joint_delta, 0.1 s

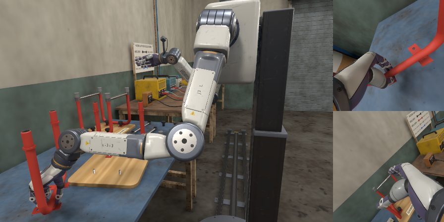R joints 14 23 -10 135 -9 -69 106, 570 -231 1190, 85 46 -25, 50 -86 11, 96, tips 15 -12 123, 21 106 124, 4 106 125, -13 107 122, -28 104 102. L joints 6 29 5 83 11 -59 30, 536 484 787, 0 -1 -100, -84 -54 0, 16, tips 15 -31 125, 24 -62 126, 6 -62 125, -10 -42 56, -22 -42 51. Torso joints 780. Base. Camera -2 869 1201, 34 -91 -25, -94 -33 -4

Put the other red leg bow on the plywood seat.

R499500501501500500500500 L490526482510579525425485t502476491i498512496m499511495r500500501l500500500
